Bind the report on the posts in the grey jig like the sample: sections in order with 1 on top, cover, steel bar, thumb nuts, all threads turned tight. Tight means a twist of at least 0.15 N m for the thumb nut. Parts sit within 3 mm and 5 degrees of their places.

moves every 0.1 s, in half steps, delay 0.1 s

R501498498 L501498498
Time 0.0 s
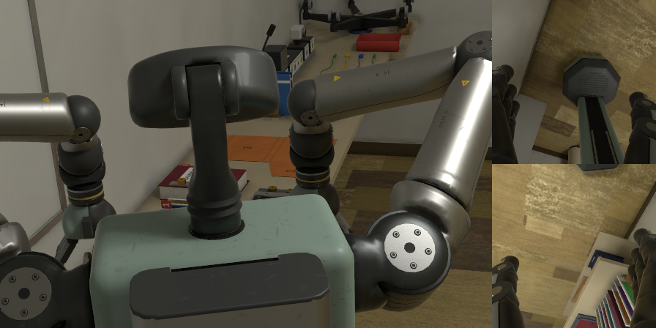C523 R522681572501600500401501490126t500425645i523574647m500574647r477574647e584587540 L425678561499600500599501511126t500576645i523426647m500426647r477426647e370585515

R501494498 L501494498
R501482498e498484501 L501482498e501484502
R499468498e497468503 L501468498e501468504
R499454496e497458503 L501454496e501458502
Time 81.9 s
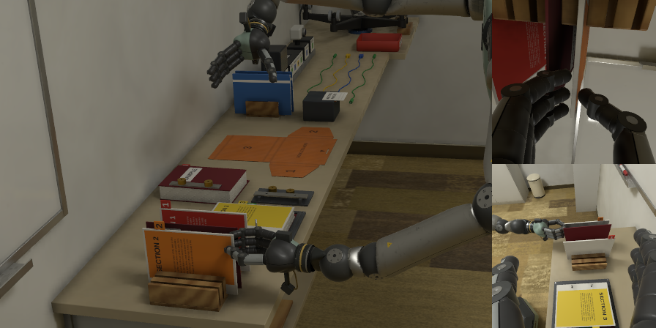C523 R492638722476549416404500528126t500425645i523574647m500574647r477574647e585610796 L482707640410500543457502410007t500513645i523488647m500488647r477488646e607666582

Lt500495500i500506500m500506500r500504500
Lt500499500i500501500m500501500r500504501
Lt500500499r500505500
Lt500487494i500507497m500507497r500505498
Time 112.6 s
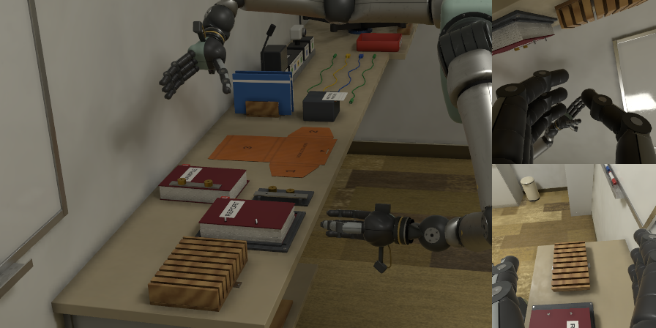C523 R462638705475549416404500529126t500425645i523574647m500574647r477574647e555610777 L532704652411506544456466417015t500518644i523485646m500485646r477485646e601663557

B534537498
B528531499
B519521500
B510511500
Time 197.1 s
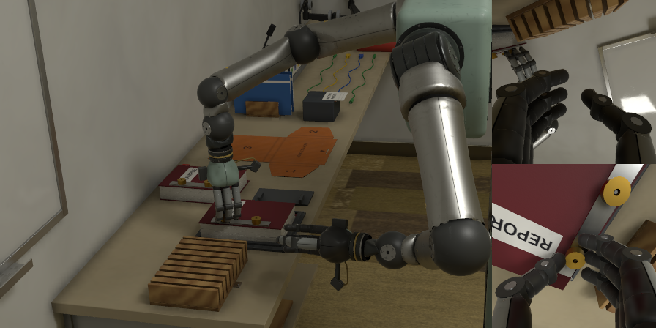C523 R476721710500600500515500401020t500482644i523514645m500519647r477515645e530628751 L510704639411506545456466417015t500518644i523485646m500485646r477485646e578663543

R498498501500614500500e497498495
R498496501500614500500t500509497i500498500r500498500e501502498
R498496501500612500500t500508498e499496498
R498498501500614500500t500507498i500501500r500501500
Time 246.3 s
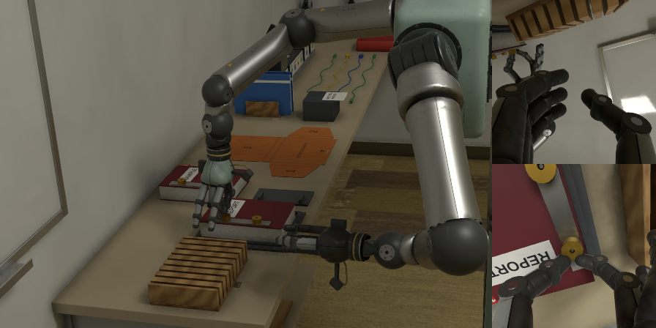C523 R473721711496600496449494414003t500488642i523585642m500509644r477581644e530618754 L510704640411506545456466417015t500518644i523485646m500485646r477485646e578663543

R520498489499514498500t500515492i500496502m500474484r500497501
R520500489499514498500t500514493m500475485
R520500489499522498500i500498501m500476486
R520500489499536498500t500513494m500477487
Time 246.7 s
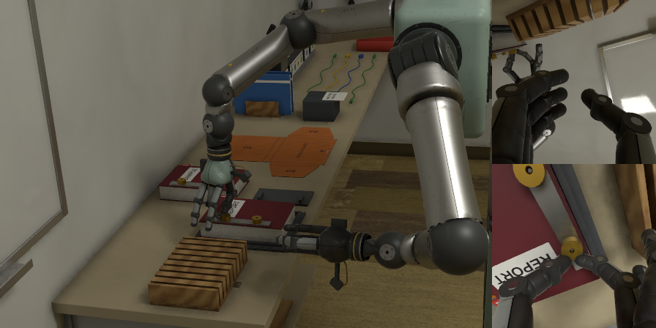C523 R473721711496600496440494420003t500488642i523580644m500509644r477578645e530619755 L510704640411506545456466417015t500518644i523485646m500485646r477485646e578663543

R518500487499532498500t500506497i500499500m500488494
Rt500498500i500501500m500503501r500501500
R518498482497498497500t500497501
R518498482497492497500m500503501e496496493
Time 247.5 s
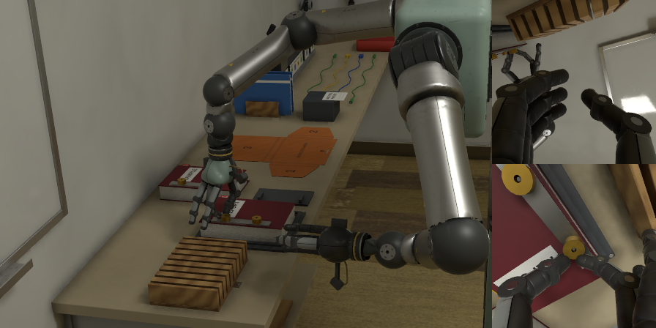C523 R474721712495600497428494430006t500486642i523580645m500510644r477578645e530619755 L510704640411506545456466417015t500518644i523485646m500485646r477485646e578663543

R514500481499438498500t500497500m500506501
R514498479498406499500t500501500m500506501
R517498478498388499500t500502500m500507502e490474478
R521500479499384498500e488468469
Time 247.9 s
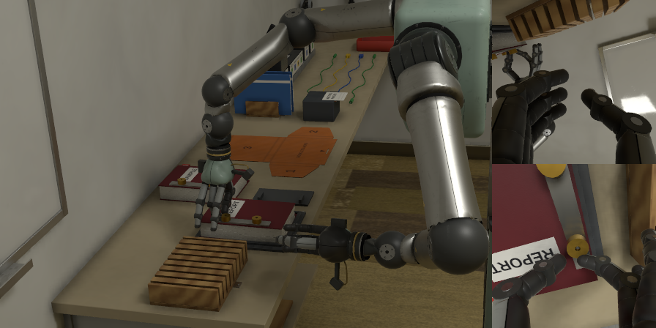C523 R473721712497600496463495407012t500482642i523580645m500511643r477578645e529617754 L510704640411506545456466417015t500518644i523485646m500485646r477485646e578663543

R525500484499408498500m500510503
R526502489499454498500m500513505
Rm500516506
Rm500518506
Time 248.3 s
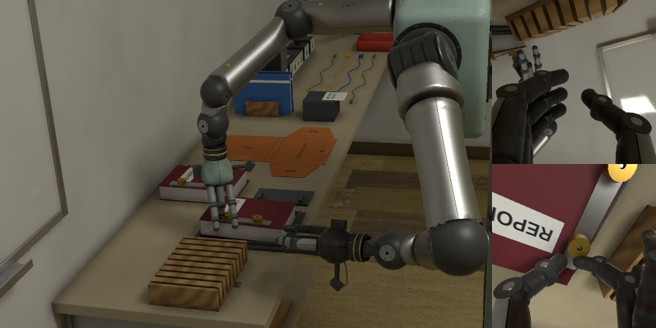C523 R472721710499600495523495403006t500483642i523580645m500506640r477578645e527611750 L510704639411506545456466417015t500518644i523485646m500485646r477485646e578663543

Rm500519507
Rt500494503i500522484m500511507r500525484
Rt500498502i500522485m500507505r500524485
Rt500508498i500515490m500492498r500517489
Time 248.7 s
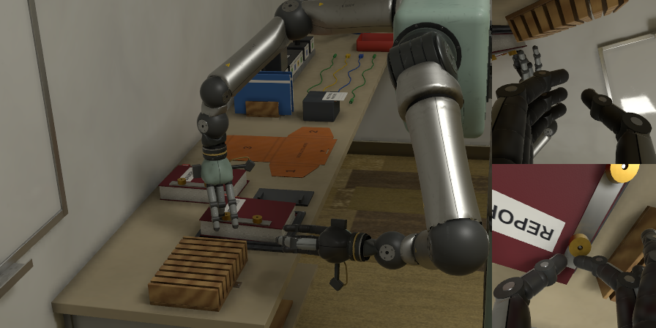C523 R472721710499600495523495403006t500483642i523583643m500507642r477581643e527611750 L510704639411506545456466417015t500518644i523485646m500485646r477485646e578663543

Rt500523491i500499501m500478487r500499501
Rt500529486m500471480r500494505
Rt500527487i500494505m500474483r500494505
Rt500524489i500493505m500479487r500493505
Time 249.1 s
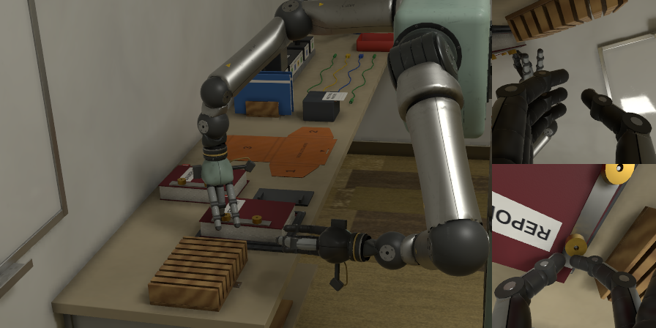C523 R472721710499600495524495403003t500481644i523595635m500502641r477596635e527611749 L510704639411506545456466417015t500518644i523485646m500485646r477485646e578663543

R528504498t500502501i500508493m500518508r500508493
Rt500502501i500510492m500522509r500508493
Rt500503501m500526510r500510492
R528504496499508496500m500529510r500506495
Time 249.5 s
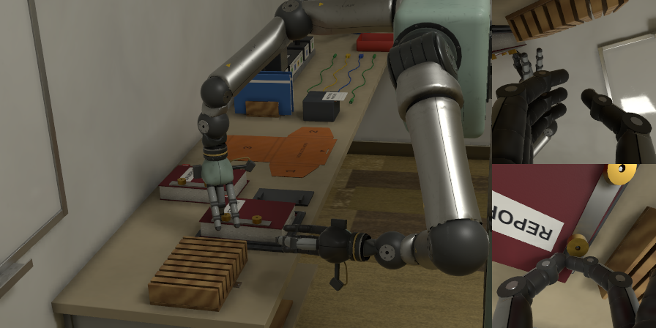C523 R472721710499600495524495403000t500483645i523597634m500498640r477597634e527611750 L510704639411506545456466417015t500518644i523485646m500485646r477485646e578663543

R529504494500528494500t500501500m500531510
R529506492500542494500m500534510r500501499
R530506490497546495500m500536510
R531504488497548495500m500537509
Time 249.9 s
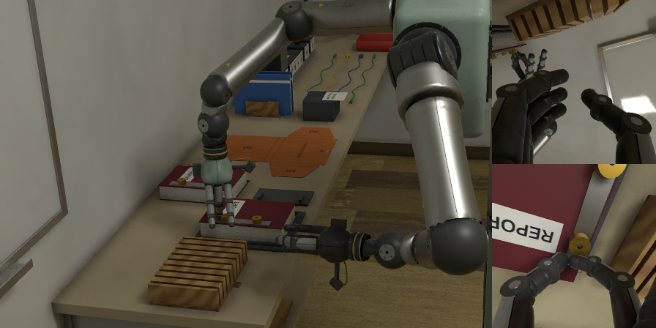C523 R472721711498600496505496400000t500485645i523602629m500502642r477603629e528613751 L510704640411506545456466417015t500518644i523485646m500485646r477485646e578663543

R530504484497548495500m500537508
R529506479497546495500m500538507
R526506476497546495500m500537506
R524510476497544495500m500537506
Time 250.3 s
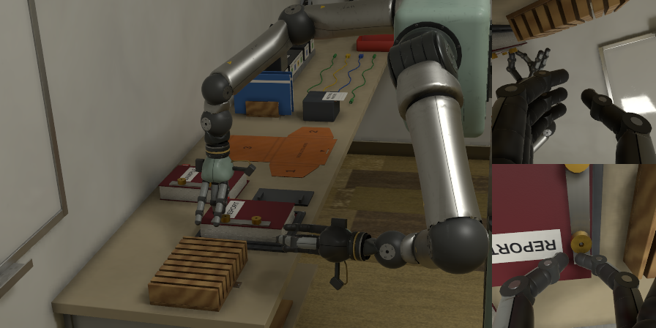C523 R473720713496600496468495405007t500485645i523602629m500509645r477602629e529615754 L510704640411506545456466417015t500518644i523485646m500485646r477485646e578663543

R522512475497546495500m500535505e502520494
R520512475497546495500m500535505e500518492
R516512473497546497500m500535505e497522489
R510512480499530498500t500496500m500522502
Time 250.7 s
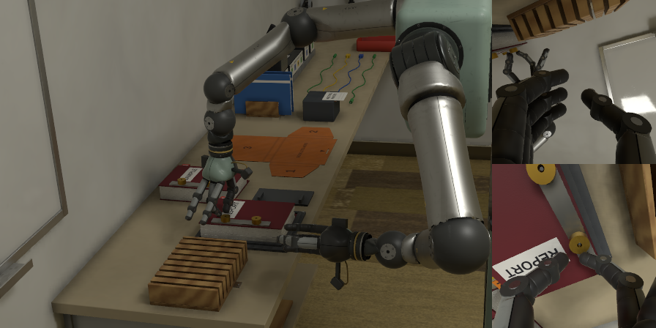C523 R474720712496600497437495423019t500485645i523602629m500522648r477602629e530618755 L511704640411506545456466417015t500518644i523485646m500485646r477485646e578663543

R499498496498506499500t500493499m500489497
R501500498498482499500t500493499m500480497
R502498501498464499500t500494499m500481497
R502498501499440502500t500497500m500489498
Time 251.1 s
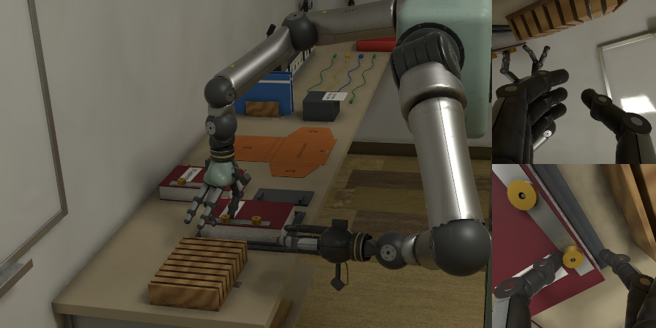C523 R475722709497600497432495427038t500478645i523602629m500533649r477602629e530620754 L510704639411506545456466417015t500518644i523485646m500485646r477485646e578663543

R502498501499410502500t500499500
R502498501499392502500t500504500m500496499e490468483
R502498501499390502500t500505500m500494500
R501496502499416502500t500505500m500494500
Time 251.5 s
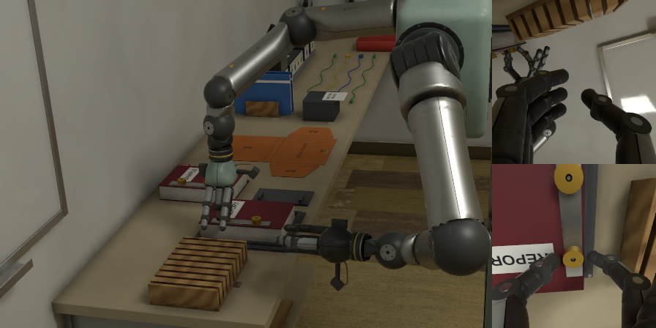C523 R475722709499600495486495401030t500475645i523602629m500522647r477602629e528615752 L510704639411506545456466417015t500518644i523485646m500485646r477485646e578663543

R502498501500458500500t500505500m500495500
R501498502500490500500t500505500m500495500
R501498502500506500500t500503500m500498499
R501498502500520500500t500511496i500499501m500481492r500497502
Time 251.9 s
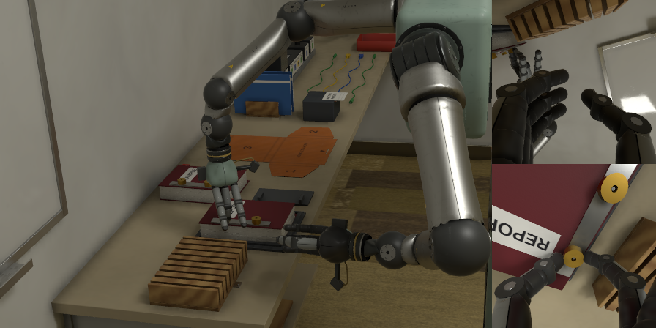C523 R475721709501600495525495403020t500480645i523602629m500518647r477602629e527612750 L510704639411506545456466417015t500518644i523485646m500485646r477485646e578663543

R504498501500536500500t500521490i500496504m500465481r500494505
R504498501500544500500t500525487i500493505m500460476r500494505
R503498503500548500500t500524488i500493506m500463478r500494505
R503498503500548500500i500494505m500463479r500494505
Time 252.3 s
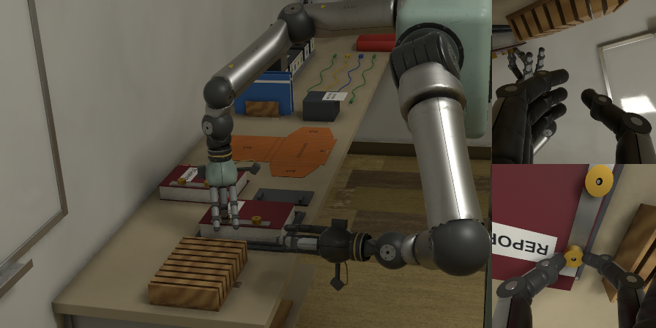C523 R475722709500600495502495400016t500482644i523599632m500516646r477598633e528614751 L510704639411506545456466417015t500518644i523485646m500485646r477485646e578663543

R504498501500548500500t500523489i500493505r500493505
R508498500501540498500m500466480r500493504e502508501
R511496499501526498500t500521490i500495503m500468482r500493504e501500498
R511498497500518500500i500494504m500469483r500493504
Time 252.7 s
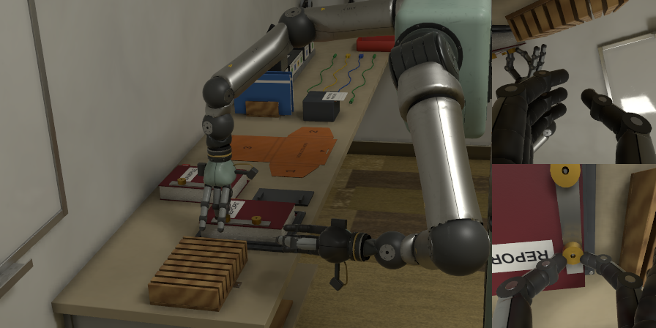C523 R474722710498600495469495405013t500483644i523591639m500514646r477590638e529617753 L510704639411506545456466417015t500518644i523485646m500485646r477485646e578663543

R511498497498516499500t500520491i500493504r500493504
R511498497499516498500m500470484r500493504
R511498497501516498500t500519491i500497501m500471484r500493503
R512498495501516498500i500497501m500471485
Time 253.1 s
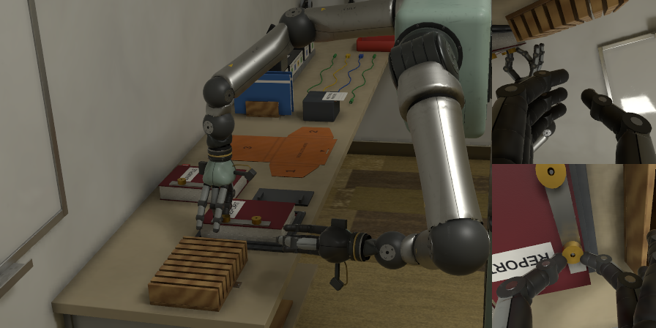C523 R474722710497600495458495410014t500483644i523584643m500514646r477583643e529617753 L510704639411506545456466417015t500518644i523485646m500485646r477485646e578663543

R514498496499516498500t500518492i500497501
R514498494499514498500i500496502r500499501
R514498494499514498500i500496502m500474487
R515496492499514498500t500515494m500476488
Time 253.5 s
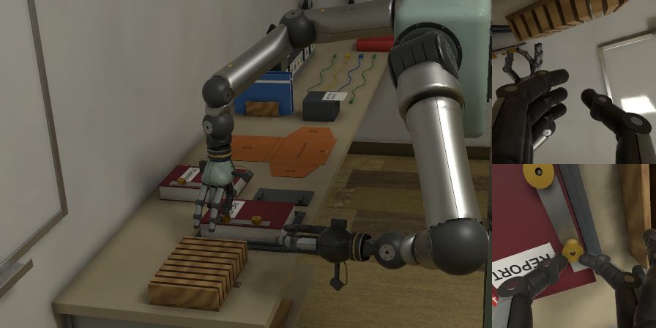C523 R474722711497600496447495415010t500484644i523580644m500512646r477578645e529618754 L510704639411506545456466417015t500518644i523485646m500485646r477485646e578663543

R515496492501514498500t500514494m500478489
R515498490501522498500t500512495m500480490
R515498490498534499500t500511495m500481491
R515498490498528499500t500506498m500490496
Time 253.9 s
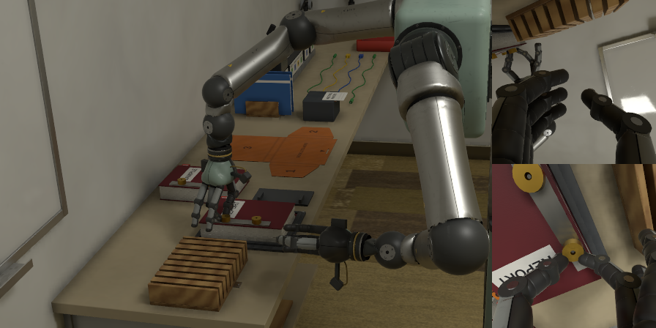C523 R474722711496600497436496423010t500485644i523578645m500512646r477578645e530619754 L510704639411506545456466417015t500518644i523485646m500485646r477485646e578663543

R514498489499504498500t500501500m500499500
R514498487499480498500t500499500m500501500
R512498489498464499500
R509500492498440499500t500500499e493482490
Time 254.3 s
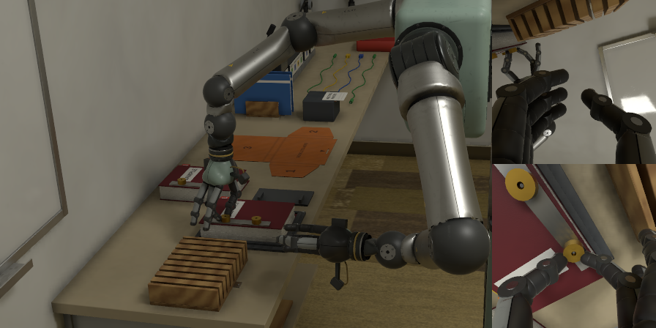C523 R475721711496600497431495428015t500483645i523578645m500516647r477578645e530620754 L510704639411506545456466417015t500518644i523485646m500485646r477485646e578663543

R507500496500408500500t500500499m500497499
R502498499500390500500t500509497i500523486m500485494r500523486
R502498499500390500500t500519492i500518489m500471485r500518489
R502498501499414502500t500530485i500509495m500457473r500509495
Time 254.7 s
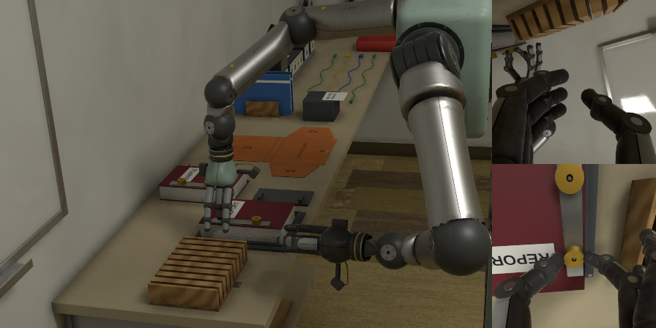C523 R475721709499600495485495401020t500480645i523581644m500517647r477581644e529615752 L510704639411506545456466417015t500518644i523485646m500485646r477485646e578663543

R504498501499454502500t500530484i500496502m500456471r500496502
R503498503500490500500i500493504m500458472r500493504
R503498503500506500500t500528485i500493504m500458473r500493504
R504498501500518500500t500527486i500493504m500459474r500493504
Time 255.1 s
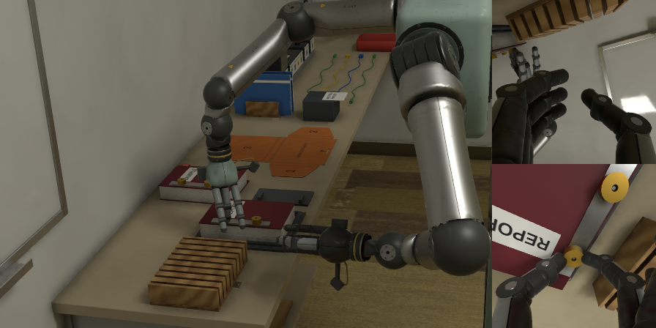C523 R475722709501600495524495403015t500483644i523589639m500516646r477589639e528613750 L510704639411506545456466417015t500518644i523485646m500485646r477485646e578663543

R504496501500534500500i500493504r500493504
R503498503500544500500i500493503r500493503e501506504
R504498501500546500500i500494503r500494503
R504496501500546500500
